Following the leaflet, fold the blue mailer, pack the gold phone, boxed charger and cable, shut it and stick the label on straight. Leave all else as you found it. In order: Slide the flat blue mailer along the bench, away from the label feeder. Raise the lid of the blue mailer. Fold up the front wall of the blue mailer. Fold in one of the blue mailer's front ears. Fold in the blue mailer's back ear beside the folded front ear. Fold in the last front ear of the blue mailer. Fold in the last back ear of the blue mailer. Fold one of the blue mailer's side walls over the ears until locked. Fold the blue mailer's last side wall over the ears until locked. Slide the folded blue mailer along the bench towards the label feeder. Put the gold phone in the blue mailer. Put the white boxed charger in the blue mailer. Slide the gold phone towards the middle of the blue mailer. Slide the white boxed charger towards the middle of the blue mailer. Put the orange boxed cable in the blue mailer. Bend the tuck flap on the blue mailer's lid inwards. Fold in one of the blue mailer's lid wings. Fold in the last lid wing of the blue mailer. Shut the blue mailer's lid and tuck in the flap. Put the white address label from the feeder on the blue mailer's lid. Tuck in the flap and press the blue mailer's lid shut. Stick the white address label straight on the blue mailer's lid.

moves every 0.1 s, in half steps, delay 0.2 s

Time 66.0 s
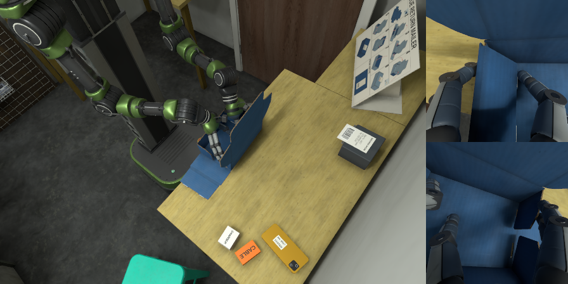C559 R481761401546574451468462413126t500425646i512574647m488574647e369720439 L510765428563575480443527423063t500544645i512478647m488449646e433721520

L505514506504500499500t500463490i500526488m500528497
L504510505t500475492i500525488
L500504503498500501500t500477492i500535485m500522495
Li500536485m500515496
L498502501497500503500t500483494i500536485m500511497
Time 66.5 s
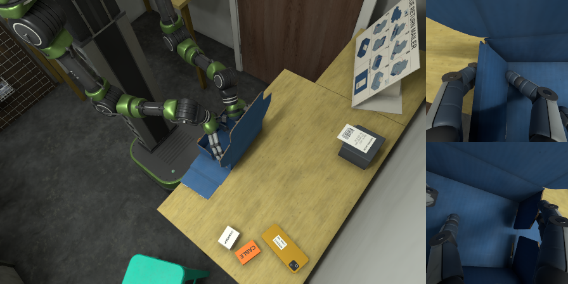C559 R481761401546574451468462413126t500425646i512574647m488574647e368720439 L511766429564575482443530423020t500518640i512485644m488477644e433721520

L497502500494500505500t500486495i500537482m500508498
L500504500488502510500t500485495i500538481
Rt500494497 L500504500482502516500t500483493i500540477m500505498
Ri500495502 L501504502476502521500t500482492i500540476m500506498
L501504502471502522500i500540475
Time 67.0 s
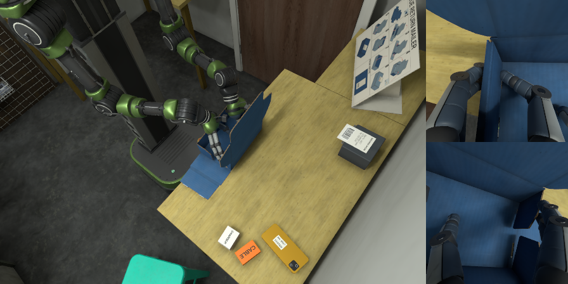C559 R481761401546574451468462413126t500426646i512574647m488574647e369720439 L512766429561576479443524421004t500512641i512491648m488491641e432721521

Rt500494497 L501504502473502521500
L503504500476502518500
L502502499485502513500
L500502497491502508500
hold
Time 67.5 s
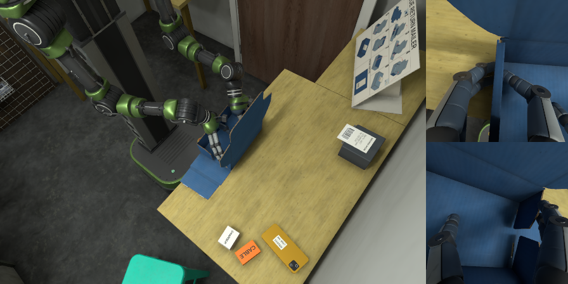C559 R481761401546574451468462413126t500425645i512574647m488574647e369720439 L512766430552578466441504419003t500513642i512493647m488492641e432721523

Rt500494497
Ri500494502
Rt500493497
Lt500485494i500528484
Lt500495498i500511495m500502499
Lt500501500i500499500m500499500
Lt500502500i500498500m500498500
hold
